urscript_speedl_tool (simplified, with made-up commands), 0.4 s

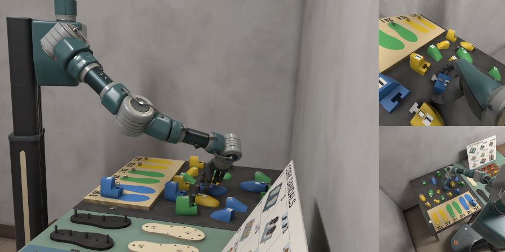R 70 494 1248, -30 95 1, 2 0 100, 66, tips 15 6 124, 24 87 125, 7 87 125, -10 41 66, -22 39 59. Base. Camera 511, 1 21 98, 100 -4 0

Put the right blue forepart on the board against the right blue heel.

speedl(in_tool([0.000, 0.000, 0.000, 0.00, 0.00, 0.00]), a=5)
rq_move(113)
set_thumb([0.000, 0.015, 0.002])
set_index([0.000, -0.018, 0.000])
set_middle([-0.002, -0.019, 0.000])
set_ring([0.000, 0.000, 0.000])
set_little([0.000, 0.000, 0.000])
set_base([0.000, 0.000, 0.000])
